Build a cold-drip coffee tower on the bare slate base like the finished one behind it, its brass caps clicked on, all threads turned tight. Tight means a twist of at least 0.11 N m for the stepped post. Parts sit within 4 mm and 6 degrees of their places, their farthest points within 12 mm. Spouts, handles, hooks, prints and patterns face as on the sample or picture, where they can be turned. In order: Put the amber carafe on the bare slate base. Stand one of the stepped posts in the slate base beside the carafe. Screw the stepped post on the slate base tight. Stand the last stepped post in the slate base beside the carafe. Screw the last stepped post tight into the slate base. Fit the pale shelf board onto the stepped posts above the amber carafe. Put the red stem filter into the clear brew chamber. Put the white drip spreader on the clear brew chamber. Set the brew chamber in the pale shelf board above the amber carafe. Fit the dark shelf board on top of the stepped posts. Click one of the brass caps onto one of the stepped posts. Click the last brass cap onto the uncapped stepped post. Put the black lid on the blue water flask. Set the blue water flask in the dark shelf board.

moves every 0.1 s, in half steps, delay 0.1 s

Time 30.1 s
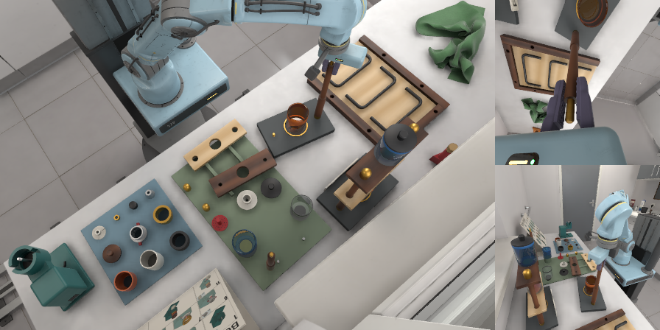C569 R537698392500600500418500557015e457650402

R507504503500600500500
R507504503500604500500
R508504502501604498500e506500510
R509504500501602498500e507502508
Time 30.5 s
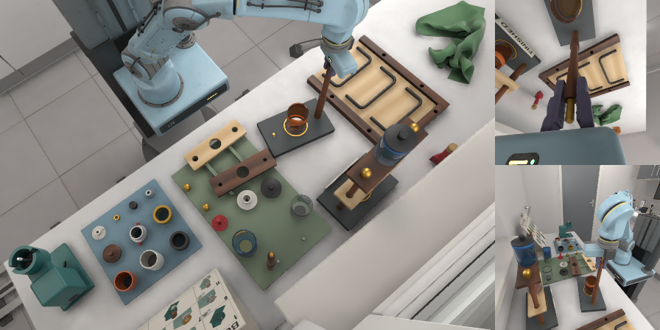C569 R538698392500600500480500598015e459650405

R510504498500602500500e508502511
R508504497500602500500e507500512
R507504495501604498500
R507504495500604500500
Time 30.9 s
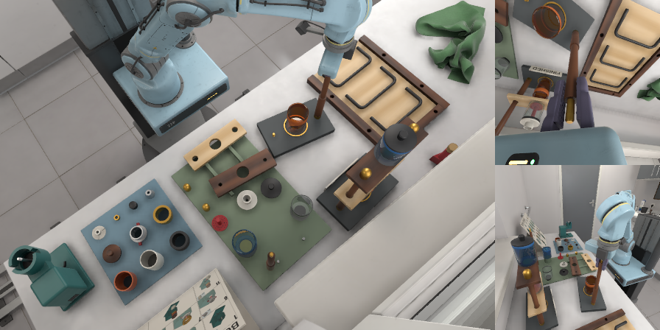C569 R540698392500600500545500589015e460650407

R506504492500604500500
R503504493498602499500
R502504492498604499500
R503504490500602500500
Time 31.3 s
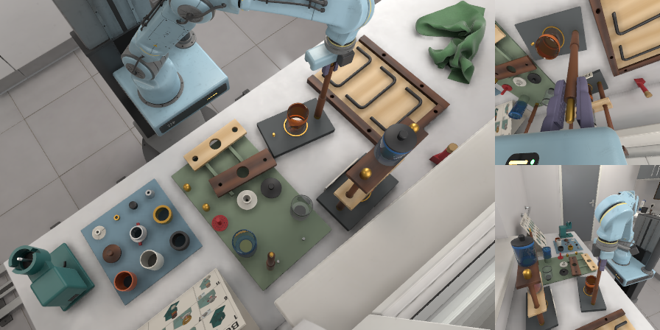C569 R541698391500600500597500524015e462650411

R500502491500604500500
R498502490498602499500
R497502492500604500500
R495502491500602500500
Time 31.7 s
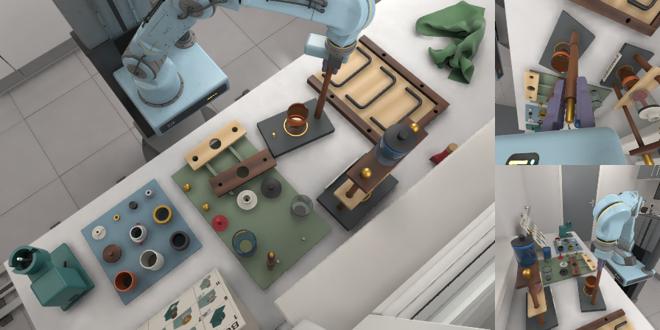C569 R541698390500600500591500458015e463650413

R495502493500602500500
R494502495500602500500
R493502497500604500500e497496512
R492502498500602500500e497496512
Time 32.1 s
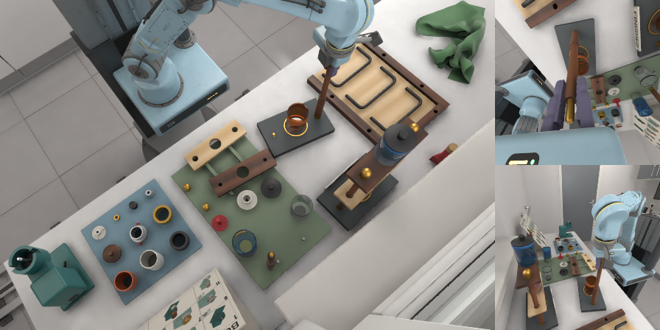C569 R540698389501600500536500407015e464650417

R492502498500602500500
R493502501500602500500
R493502501500602500500
R495502502500572500500
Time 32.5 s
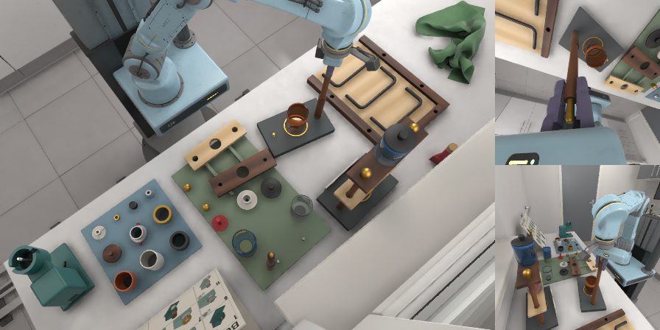C569 R538698389501600500461501408015e464649420

R497502501500532500500
hold
hold
R500502500500500500513
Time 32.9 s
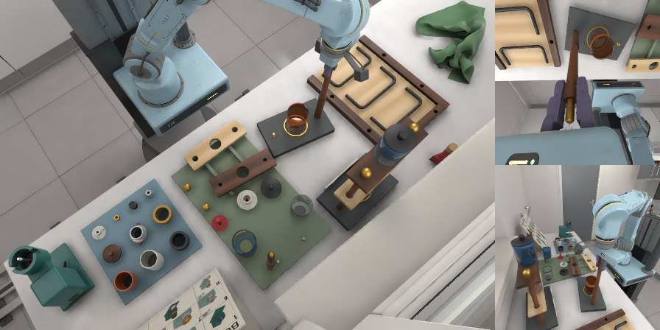C569 R538698389501600500433501426015e464649422

hold
hold
hold
R499498497500486500500
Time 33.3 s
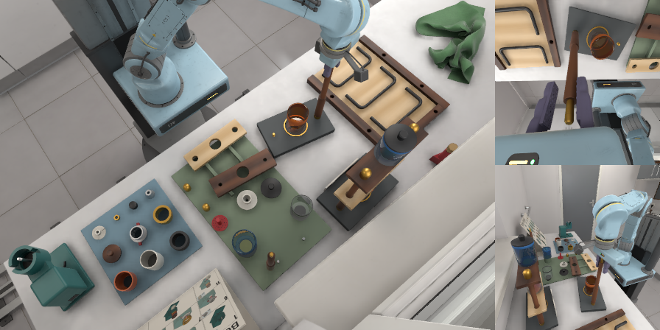C569 R538699389501600500433501426028e464649422

R500498491500448500500
R502498487498414499500
R506498492500400500500
R510498498500396500500
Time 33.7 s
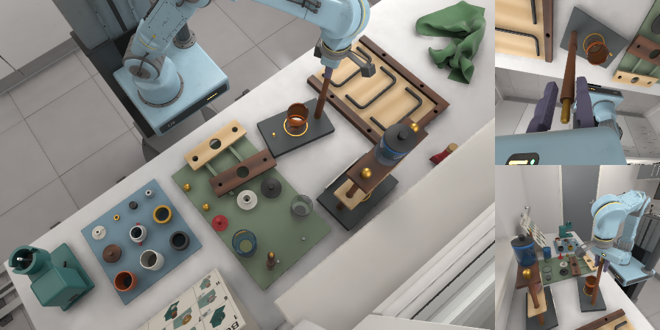C569 R538698387501600500472500404028e463649419

R513500500500398500500
R512500503500398500500
R511500505500396500500
R508502506499398502500
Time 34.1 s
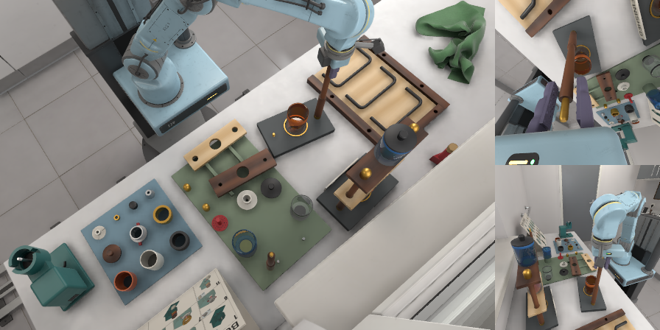C569 R540698388501600500538500407028e464650416

R507502508499398502500
R506500510500400500500
R506500512500398500500
R504500511500398500500
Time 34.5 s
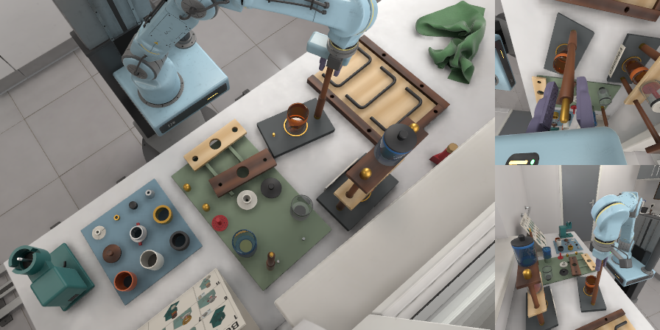C569 R542698389501600500595499469028e464651412

R501500512500398500500
R497500510500398500500e490498484
R495500511498398499500e488498483
R494500508500398500500e489496486
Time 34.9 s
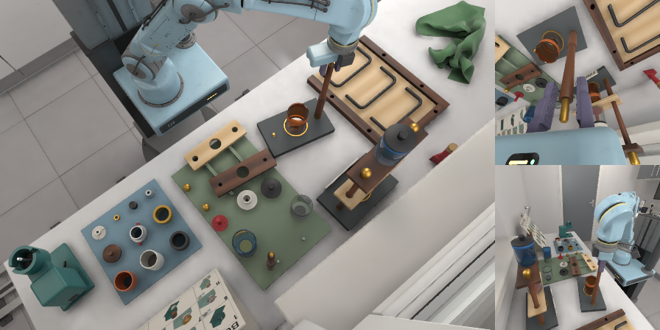C569 R542698392501600500590499544028e462651409

R491500509499398502500e490496489
R490500506500400500500
R489500504500398500500
R489500504500396500500
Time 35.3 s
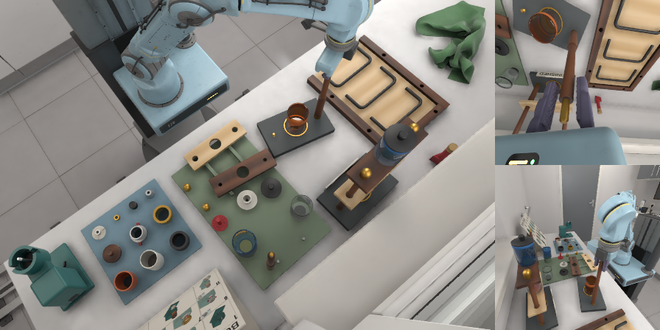C569 R541698393500600500543500590028e461651407

R490502502500400500500
R489500499500400500500
R489500495500400500500
R490500493498396499500
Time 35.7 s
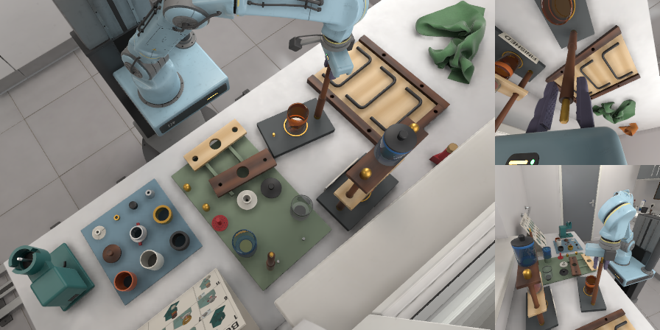C569 R538699394500600500468500595028e458650404

R491500491500396500500
R493500492500396500500
R496502489500396500500
R498500490500398500500
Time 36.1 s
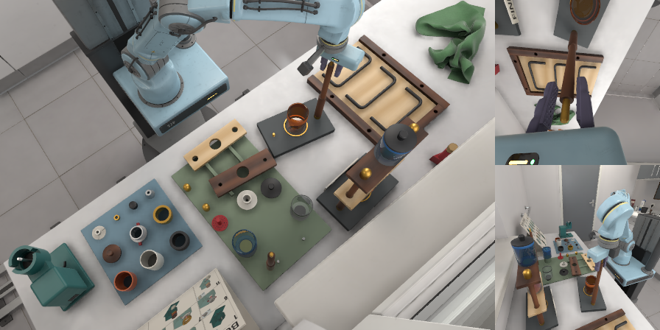C569 R536699392500600500407500537028e455650400

R499500488500398500500e499512475
R503500490500398500500e501514474
R508500493500402500500
R511500496500412500472
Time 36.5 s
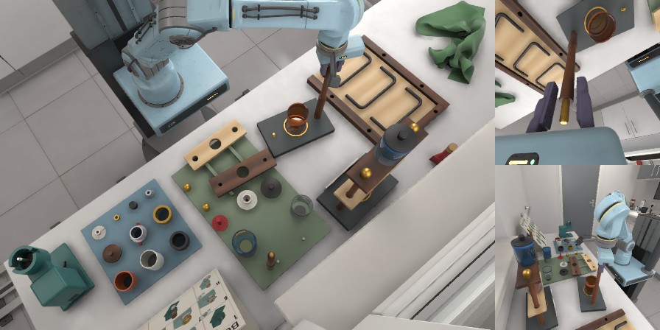C569 R536699390500600500404500471028e455652396

R507500499500448500500
R503500499500482500500
hold
hold
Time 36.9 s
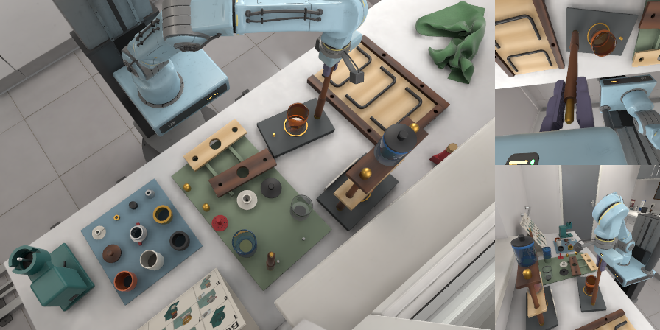C569 R538699389500600500425500434015e457654394

hold
R500502500500510500500
R498506504500544500500
R497512505500580500500
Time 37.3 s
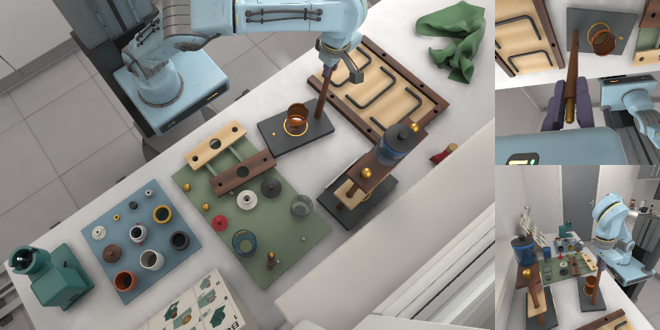C569 R538699389500600500423500436015e457654394

R499514506500598500500
R499514506500602500500
R501514507500604500500
R502512505500602500500
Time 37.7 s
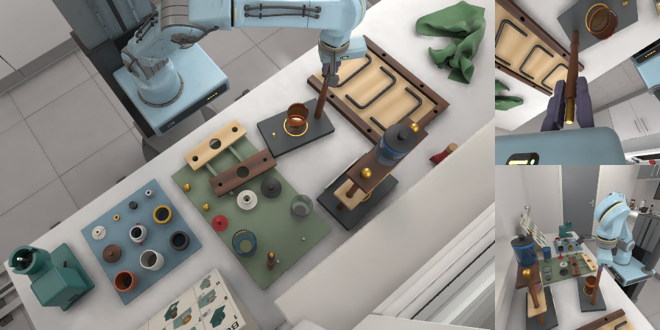C569 R537699391501600499400501507015e457651399

R504512506500604500500e504498511
R505512504500604500500
R506512505502604501500
R507512503500604500500
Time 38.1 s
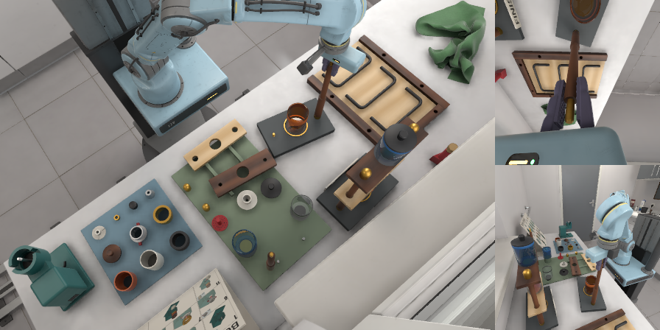C569 R538699392500600499426501567015e457651401

R508512502500602500500
R509512500500604500500
R509512500500604500500
R508512497500602500500
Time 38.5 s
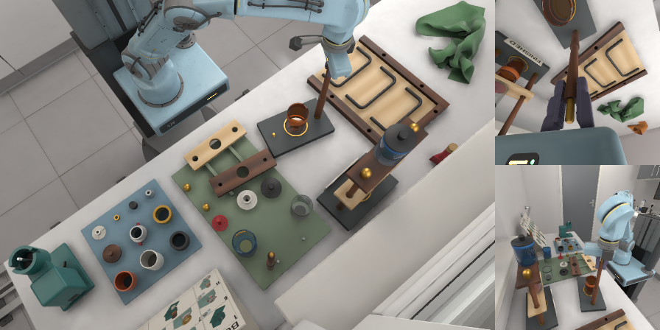C569 R539699393500600500504500600015e460650406

R508512497500602500500
R507512495501606498500
R505512494501604498500
R505510494500604500500
